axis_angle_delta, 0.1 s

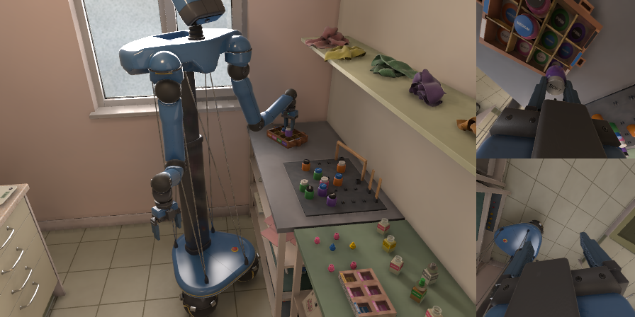R 336 -470 992, 5 -5 -100, 0 -100 5, 94. L 100 653 994, 0 2 -100, 99 14 0, 35. Base. Camera 1309 -1026 1947, -61 61 -50, 71 70 -2

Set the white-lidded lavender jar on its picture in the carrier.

right position: 0.0 0.0 0.0
left position: 0.1 0.1 -1.5; rotation: -0.99 0.11 0.00 1.0; gripper: 0.0
base: 0.0 0.0 0.0
